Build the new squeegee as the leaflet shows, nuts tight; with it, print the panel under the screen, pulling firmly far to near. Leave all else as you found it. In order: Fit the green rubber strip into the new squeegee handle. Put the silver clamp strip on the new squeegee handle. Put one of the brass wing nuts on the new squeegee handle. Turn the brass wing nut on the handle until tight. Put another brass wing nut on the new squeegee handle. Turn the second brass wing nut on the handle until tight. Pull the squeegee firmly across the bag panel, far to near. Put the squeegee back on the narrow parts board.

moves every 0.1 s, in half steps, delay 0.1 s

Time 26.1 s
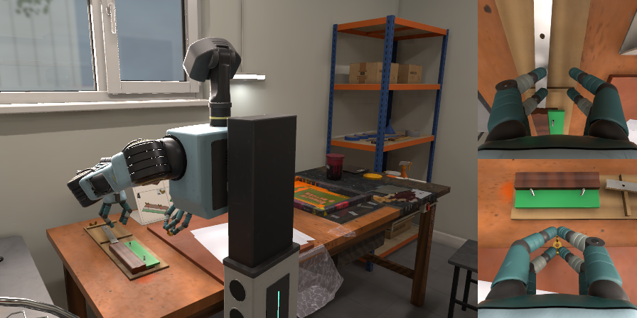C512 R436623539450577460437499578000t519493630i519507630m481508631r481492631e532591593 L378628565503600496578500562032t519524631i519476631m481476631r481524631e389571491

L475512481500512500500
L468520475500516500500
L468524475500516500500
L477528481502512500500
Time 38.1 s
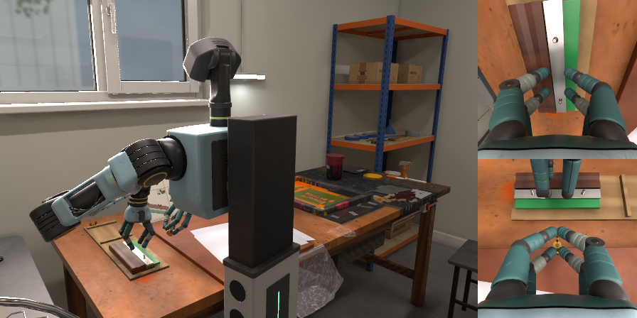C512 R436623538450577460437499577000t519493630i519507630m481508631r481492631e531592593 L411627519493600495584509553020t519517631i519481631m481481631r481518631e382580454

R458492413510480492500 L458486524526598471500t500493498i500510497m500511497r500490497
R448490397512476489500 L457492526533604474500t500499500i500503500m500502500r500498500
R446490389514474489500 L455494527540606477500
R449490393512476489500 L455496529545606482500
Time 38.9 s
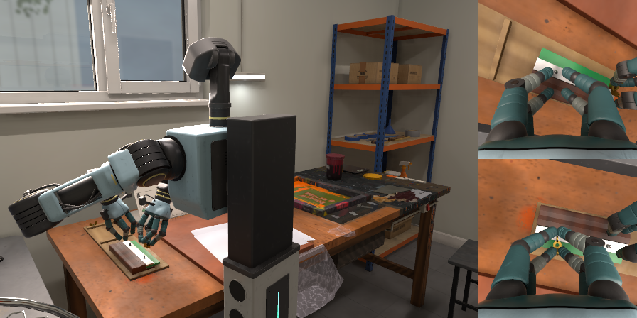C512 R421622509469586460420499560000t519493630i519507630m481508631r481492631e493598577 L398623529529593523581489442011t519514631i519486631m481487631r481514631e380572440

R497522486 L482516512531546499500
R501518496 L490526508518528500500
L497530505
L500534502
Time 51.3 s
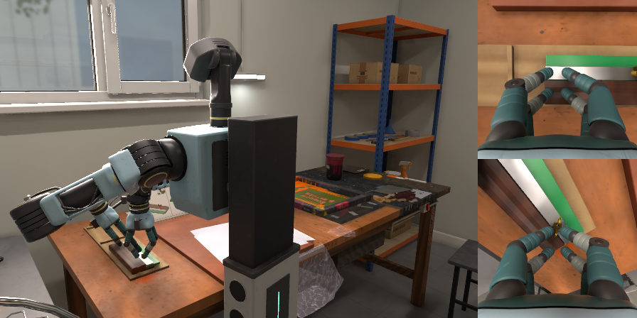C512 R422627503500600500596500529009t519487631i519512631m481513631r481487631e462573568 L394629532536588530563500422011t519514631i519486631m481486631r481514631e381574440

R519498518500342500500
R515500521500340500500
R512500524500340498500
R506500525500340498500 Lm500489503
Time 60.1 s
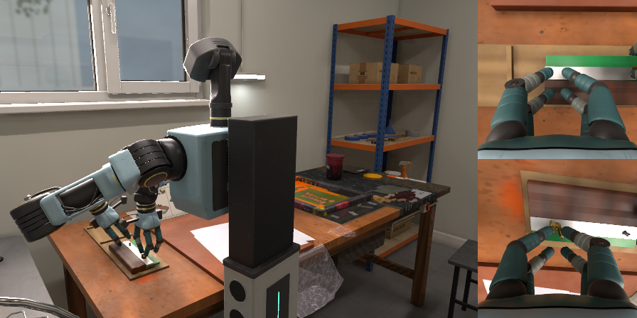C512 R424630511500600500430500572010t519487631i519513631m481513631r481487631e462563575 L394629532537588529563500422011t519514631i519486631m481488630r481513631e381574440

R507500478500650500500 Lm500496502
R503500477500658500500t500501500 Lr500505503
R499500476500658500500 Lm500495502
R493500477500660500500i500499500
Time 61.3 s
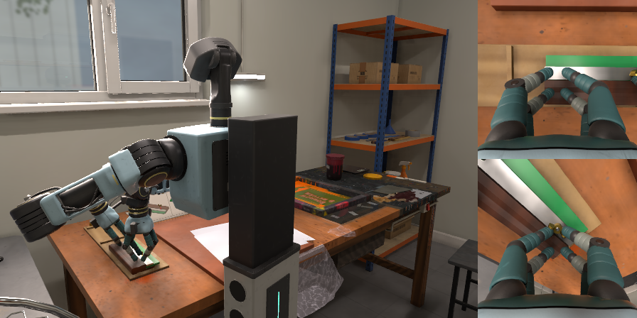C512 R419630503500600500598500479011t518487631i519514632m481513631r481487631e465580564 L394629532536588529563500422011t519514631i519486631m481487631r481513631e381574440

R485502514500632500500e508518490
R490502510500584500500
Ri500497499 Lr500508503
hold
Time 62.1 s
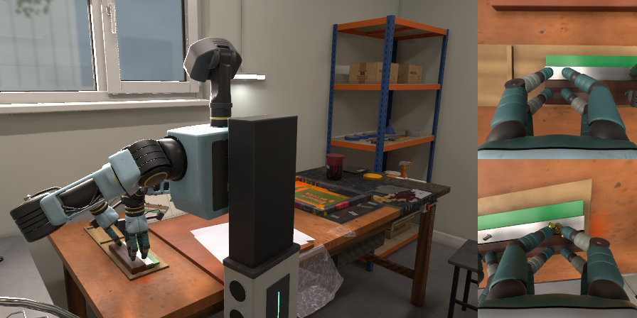C512 R416630505500600499552499414010t519487631i519513631m481513631r481487631e466584562 L394629532536588529563500422011t519514631i519486631m481486631r481513631e381574440

R502500500500492500500 Lr500509504
R507496494500450502500i500497499
R512494491500402502500
R518488488500366500500t499501500 Lr500509503
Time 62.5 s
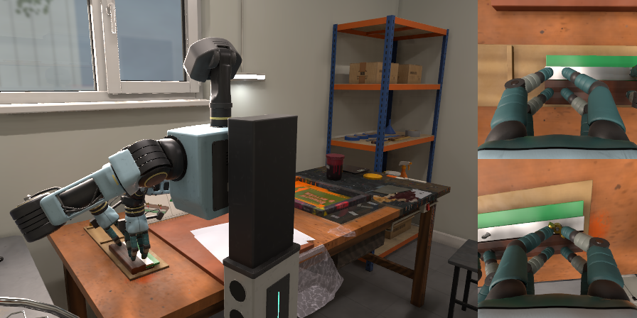C512 R417630504500600500563500422009t519487631i519513631m481513631r481487631e465582563 L394629532536588529563500422011t519514631i519486631m481486631r481513631e381574440

R521486491500350500500t499500500i500499499
R523484495500344500500t500499500i500501500 Lm500492502
R527486500500342500500i500502501e491466523
R526490504500342498500e493468524
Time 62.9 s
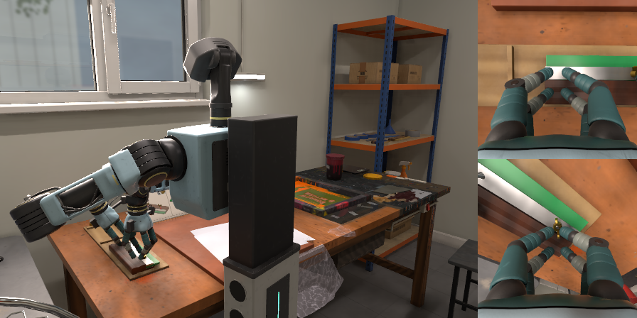C512 R420628503500600500600500494008t518487631i519511630m481513631r481487631e463576566 L394629532536588529563500422011t519514631i519486631m481486631r481514631e381574440

R525494511500342498500e496470526
R522498516500342500500e496468528
R519498520500342500500e496464528
R514500524500340500500e498466527
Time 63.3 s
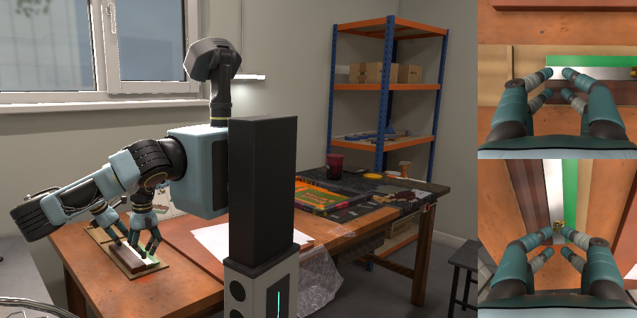C512 R424627504500600500567500574009t519487631i519513631m481513631r481487631e462570571 L394629532536588529563500422011t519514631i519486631m481486631r481514631e381574440

R508500525500340500500e499468525 Lr500510503
R502500526500340500500
R496502526500342500500
R491514525500342500500
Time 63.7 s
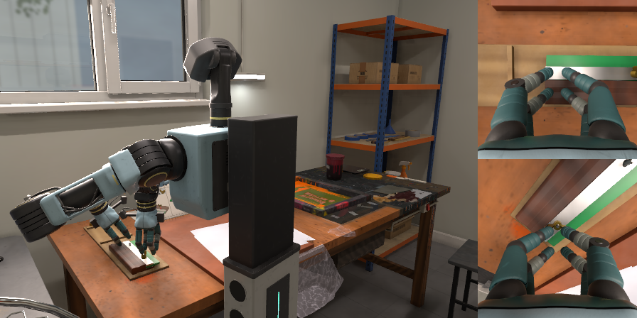C512 R425627508500600500484500599010t519487631i519513631m481513631r481487631e462565575 L394629532536588529563500422011t519514631i519486631m481486631r481514631e381574440

R488522519500358500500
R496522509500440500500
R505512497500536500500
R511506485500608500500e504528491
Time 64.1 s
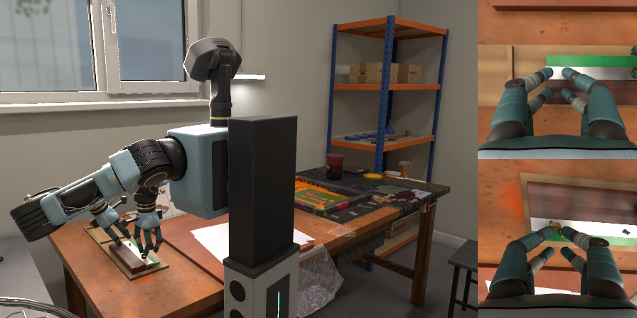C512 R423630511500600500430500572010t519487631i519513631m481513631r481487631e462563575 L394629532536588529563500422011t519514631i519486631m481486631r481514631e381574440

R510502479500642500500e505536485
R505500476500654500500e504538481
R501500475500658500500e503538477
R495502477500660500500i500500499
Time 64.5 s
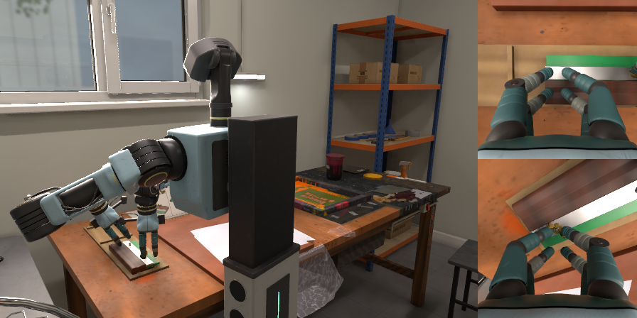C512 R425630507500600500499500600011t519486631i519513632m481513631r481487631e463569573 L394629532536588529563500422011t519514631i519486631m481486631r481514631e381574440

R491502477500660500500
R485502481500660500500i500499499
R482500486500658500500t500501500
R479500490500658500500e508536472
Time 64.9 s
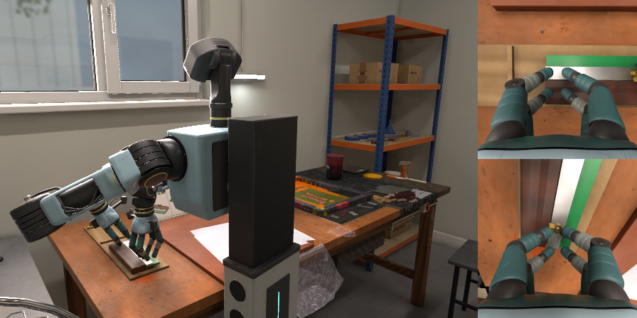C512 R423630504500600500570500571011t518486631i519514631m481513631r481487631e463573569 L394629532536588529563500422011t519514631i519486631m481486631r481514631e381574440

R476500495500658500500i500498500
R476500501500660500500 Lr500510503
R477502505500660500500
R480500511500660500500
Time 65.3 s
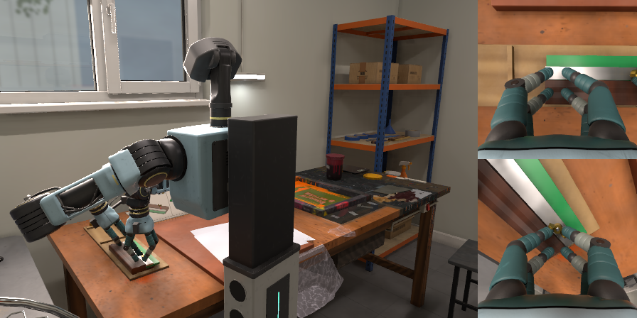C512 R420630503501600500600499490011t518487631i519514631m481513631r481487631e464579565 L394629532536588530563500422011t519514631i519486631m481486631r481514631e381574440

R483500514500652500500i500497499e516534482
R489502513502610500500
hold
R498500502500524502500t501501500i500497499 Lm500492503
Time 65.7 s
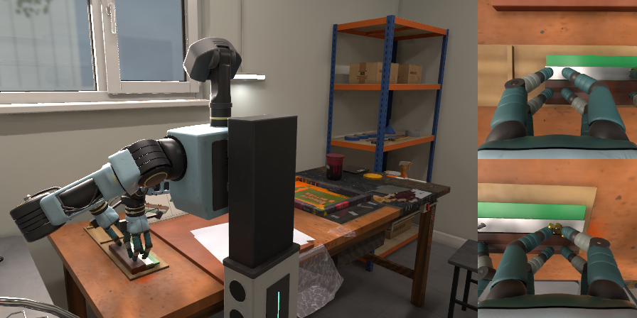C512 R416630505501600499557499418011t518487631i519514631m481513631r481487631e466584562 L394629532536588530563500422011t519514631i519486631m481486631r481514631e381574440

R500500502500508502500
hold
Rt500502499i500497499
Lm500491503
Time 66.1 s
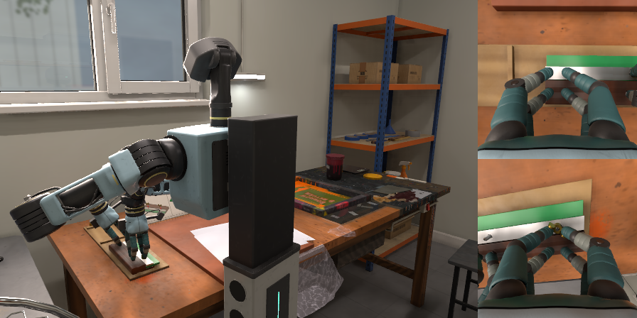C512 R416630505500600500551500414011t519487631i519514631m481513631r481487631e467584562 L394629532536588530563500422011t519514631i519486631m481486631r481514631e381574440

R503498497500472500500
R508496492500426500500
R516492488500382500500
R520486487500356500500
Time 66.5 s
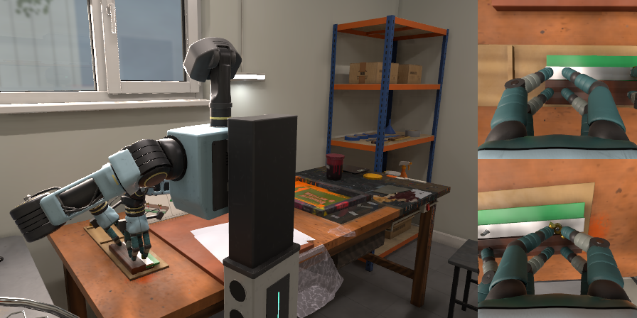C512 R417630504500600500569500428008t519488631i519512631m481513631r481487631e465582563 L394629532536588530563500422011t519514631i519486631m481486631r481514631e381574440

R523484493500346500500t500499501i500501501e486466520
R524484497500342500500i500502501
R525488503500342498500
R526492506500342498500i500501500
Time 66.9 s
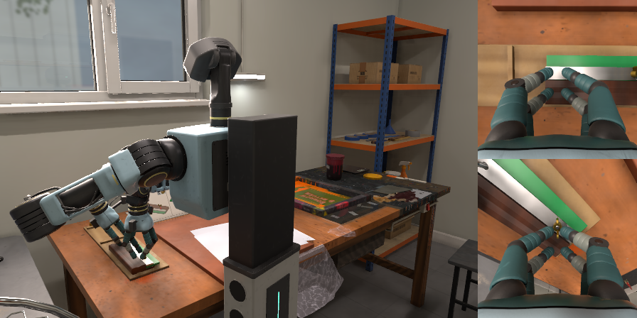C512 R420628503500600500600500505009t519487631i519512631m481513631r481487631e463576566 L394629532536588530563500422011t519514631i519486631m481486631r481514631e381574440

R523496513500342498500
R520498518500342500500
R515498521500342500500e500472529 Lm500490503
R512498524500340500500 Lr500510504
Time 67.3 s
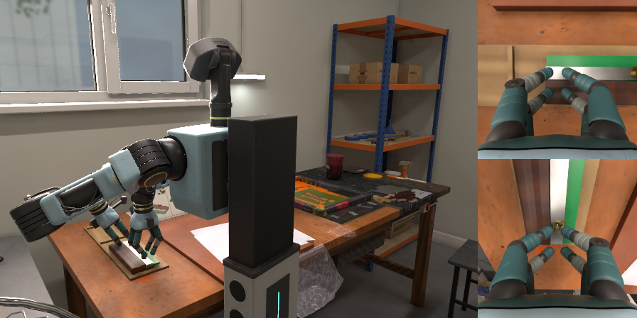C512 R424627504500600500567500574010t519487632i519513631m481513631r481487631e462571570 L394629532536588530563500422011t519514631i519486631m481486631r481514631e381574440

R506500525500340498500
R500502527500340498500
R493508524500342498500 Lm500490502
R489520523500342500500
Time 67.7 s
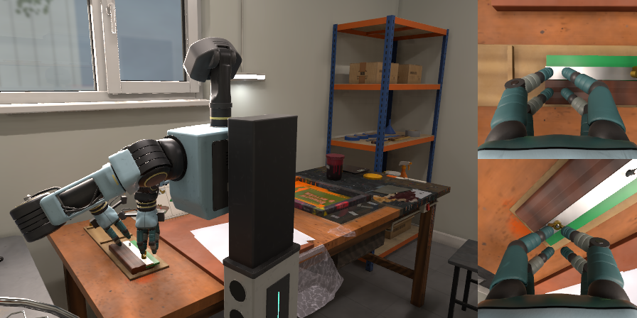C512 R425627509500600500473500596010t519487632i519513631m481513631r481487631e462565575 L394629532536588530563500422011t519514631i519486631m481486631r481514631e381574440

R491524514500394500500 Lr500510503
R500518502500490500500
R508508490500576500500e505524495
R511502483500628500500e506532490 Lm500493502
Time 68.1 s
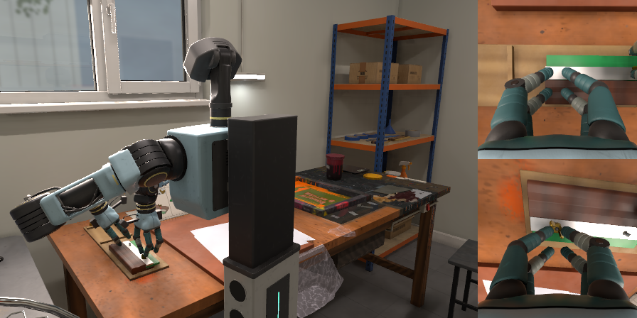C512 R424630510500600501434500575010t519487632i519513631m481513631r481487631e462564575 L394629532536588529563500422011t519514631i519486631m481484631r481514631e381574440

R509500477500650500500e507538484
R503500477500656500500t500500499 Lm500494502
R499502476500658500500
R493502477500660502500
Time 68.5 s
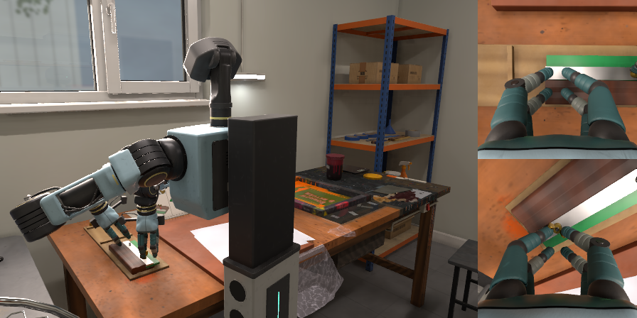C512 R425630507501600500499500600011t519486632i519514631m481513631r481487631e463569573 L394629532536588529563500422011t519514631i519486631m481484631r481514631e381574440

R487500480500660502500 Lm500495502
R484500483500660500500t500501500
R481500488500660500500i500499500e507540470
R478500493500660500500 Lm500496502r500510503
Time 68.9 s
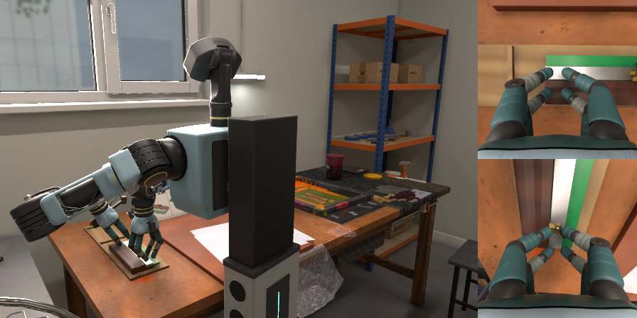C512 R423630503500600500584500554012t518486631i519514631m481513631r481487631e463576567 L394629532536588530563500422011t519514631i519486631m481484631r481514631e381574440

R477502497500660500500
R476502503500660500500t500502499i500498499 Lr500510503
R477500509500658500500 Lm500496502
R480500513502658500500
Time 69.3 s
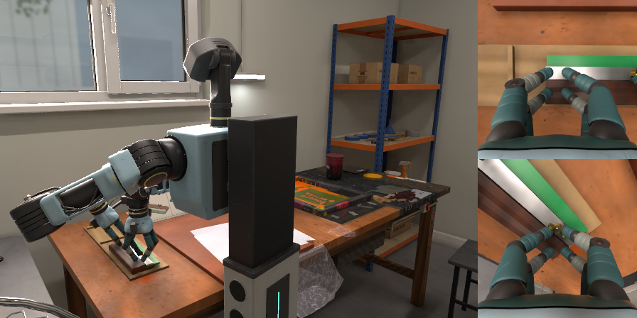C512 R419630503501600499595499468011t518487631i519514631m481513631r481487631e465581563 L394629532536588530563500422011t519514631i519486631m481485631r481515631e381574440

R485500514502632500500t501501500i500497499e506512492 Lm500496502
R492500510500586502500e502502500 Lm500496502
hold
Lr500509503
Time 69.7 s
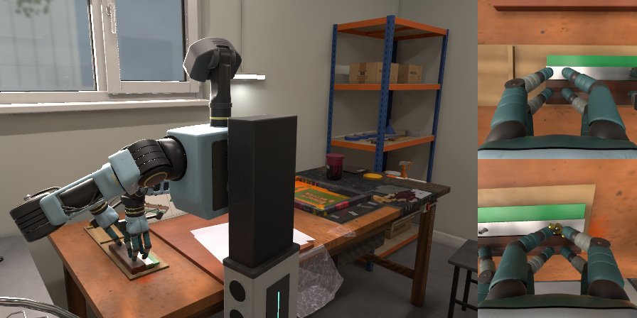C512 R416630505500600500557500418011t519487631i519514631m481513631r481487631e466583562 L394629532536588530563501422011t519514631i519486631m481485631r481515631e381574440

R500500500500504500500i500496499 Lm500496502
hold
Lm500497501r500508503
R500500500500498500500
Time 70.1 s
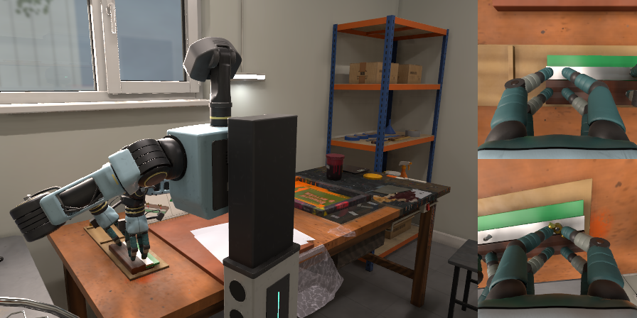C512 R416630505500600500551500414010t519487631i519513631m481513631r481487631e466583563 L394629532536588530563501422011t519514631i519486631m481485632r481515631e381574440

R505498497500464500500
R510496492500416500500
R516490488500374500500
R520486489500352500500
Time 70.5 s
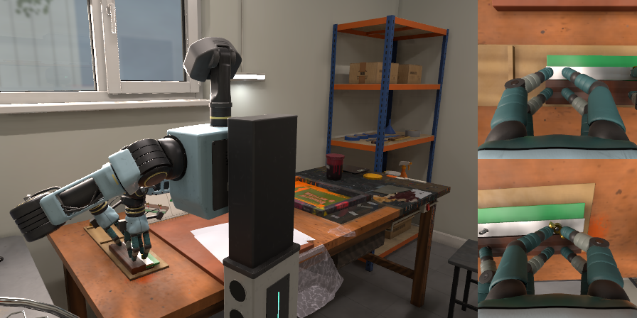C512 R417630504500600500572500430008t519487631i519511631m481513631r481487631e465580564 L394629532536588530563501422011t519514631i519486631m481485631r481515631e381574440

R525484492500346500500t499500500i500501500 Lm500498501
R526486498500342500500i500502501e488466521 Lr500507503
R526488504500342498500e493470522
R525492509500342498500t500499500
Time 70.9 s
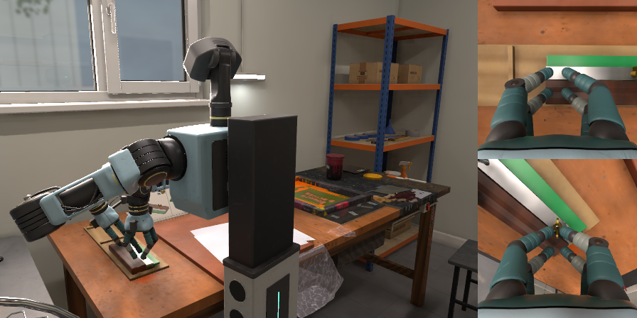C512 R421628503500600500600500510008t518488631i519512631m481513631r481487631e462574567 L394629532536588530563501422011t519514631i519486631m481485631r481515631e381574440

R522496514500342498500i500501500
R519498518500340500500
R515500521500340500500 Lm500499500r500507502
R510500524500342500500
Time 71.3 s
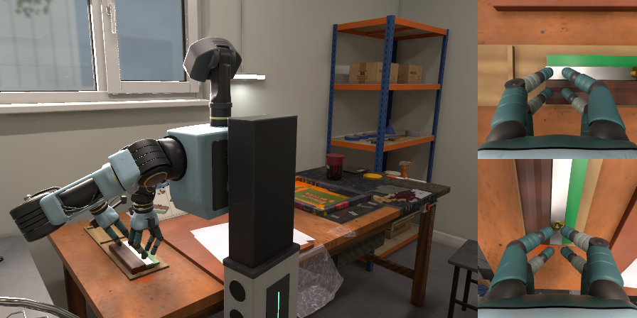C512 R424627505500600500555500584010t518487631i519513631m481513631r481487631e462568572 L394629532536588530563500422011t519514631i519486631m481485631r481514631e381574440

R504500526500342500500
R497500525500342500500e501472520
R493510524500340498500e501482514 Lm500500501
R489522523500344498500
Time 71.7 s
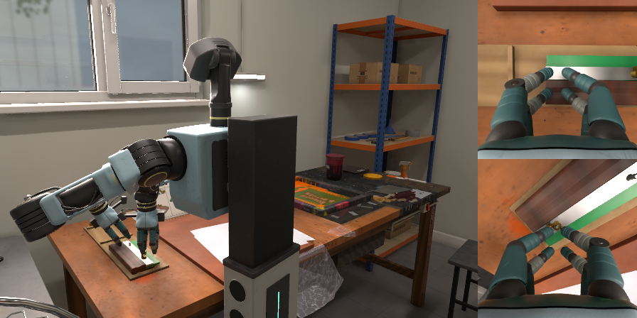C512 R425627508500600500480500598010t518487631i519513631m481513631r481487631e462564574 L394629532536588530563500422011t519514631i519486631m481485631r481515631e381574440

R492524512500412500500 Lr500506503
R502516500500508500500
R509506488500590500500 Lm500500501
R512502481500636500500
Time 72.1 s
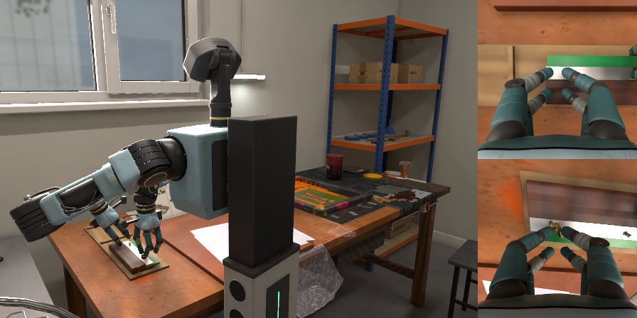C512 R424630510500600500436500577010t518487631i519513631m481513631r481487631e462564575 L394629532536588530563500422011t519514631i519486631m481485631r481515631e381574440

R509500477500652500500
R503500475500658500500
R497500476500658500500e503536477
R491500477500660500500t501501500e504540472 Lm500501500r500505502
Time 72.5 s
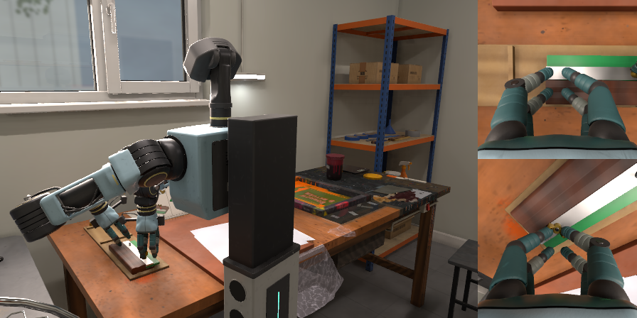C512 R425630507501600500515500599011t518486631i519514631m481513631r481487631e462569572 L394629532536588530563501422011t519514631i519486631m481485631r481515631e381574440

R487500480500660500500e504538472
R484502483500660500500e504536470
R479502488502660500500e506534472
R478502493502658500500t500501500e506534472
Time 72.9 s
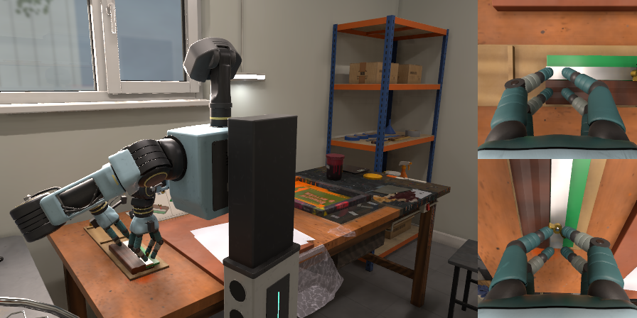C512 R422630503501600500586500550011t519486631i519514631m481513631r481487631e463575567 L394629532536588530563501422011t519514631i519486631m481485631r481515631e381574440

R477500499500658500500i500498499e509534475
R477500505500658502500t500502500e512534479 Lr500504503
R478500511500660502500 Lm500502500
R481502515500658500500
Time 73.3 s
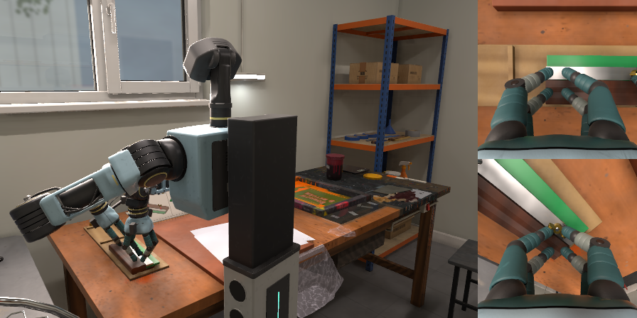C512 R418630503500600500593499464011t519487631i519514631m481513631r481487631e465580564 L394629532536588530563500422011t519514631i519486631m481485631r481514631e381574440

R487502513500624500500 Lr500504502
R492500510500576500500i500497499
R497500505
Lm500503499
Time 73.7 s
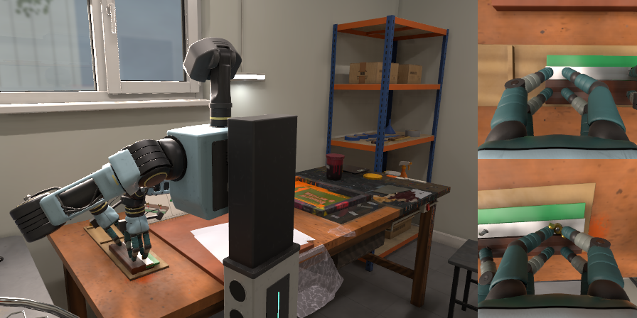C512 R416630505500600499554499416010t519487632i519514631m481513631r481487631e466583562 L394629532536588530563500422011t519514631i519486631m481485632r481514631e381574440

Rt500501499
hold
R502500498500484500500i500496499
R506496492500440500500
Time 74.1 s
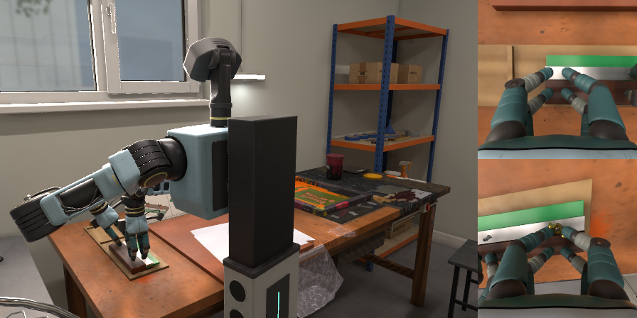C512 R416631505500600499552500414010t518487631i519514631m481513631r481487631e466583562 L394629532536588529563500422011t519514631i519486631m481486631r481514631e381574440

R514492489500394500500 Lm500502500
R520488487500362500500t501500500 Lr500505502
R523486491500348500500t500499500i500499500e486466518
R526486496500344500500i500502501e488466519
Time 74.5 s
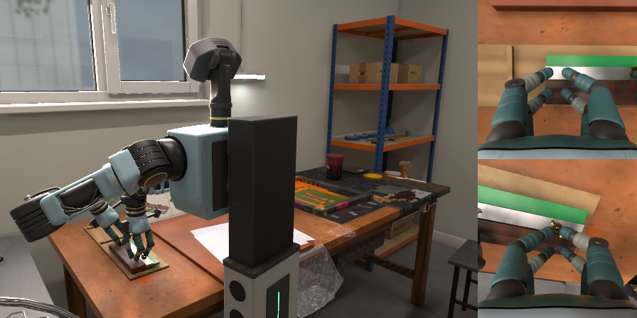C512 R418629503500600500590500456007t519488631i519511630m481513631r481487631e464578565 L394629532536588529563500422011t519514631i519486631m481487631r481514631e381574440

R527486500500342500500e491466523
R526490506500342500500e493468524
R523494511500342500500 Lm500501500
R520498516500342498500i500501500
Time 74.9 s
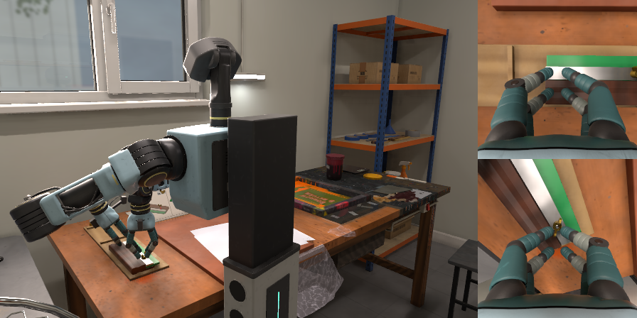C512 R422627503500600500591500542009t519487631i519512631m481513631r481487631e463573569 L394629532536588530563500422011t519514631i519486631m481487631r481514631e381574440

R517498519500340498500
R512498524500340498500
R508500525500340500500 Lm500500501
R502500526500342500500
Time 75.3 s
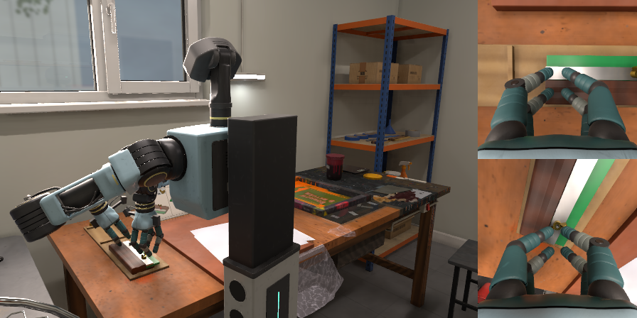C512 R425627506500600500524500597010t519487631i519513631m481513631r481487631e462567573 L394629532536588530563500422011t519514631i519486631m481487631r481514631e381574440

R496506526500342500500e500474518
R491516523500342500500e501482512
R490524519500370500500 Lm500499500r500504502
R497520507500456500500
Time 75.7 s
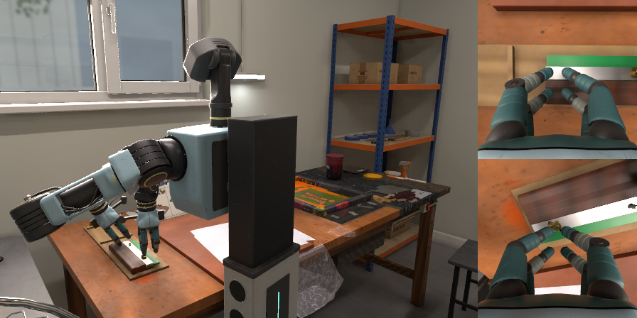C512 R424629510500600500440500580010t519487631i519513631m481513631r481487631e462563575 L394629532536588530563500422011t519514631i519486631m481487631r481515631e381574440

R505512495500546500500 Lr500503503
R511504485500610500500
R510500479500638500500
R505500478500648500500
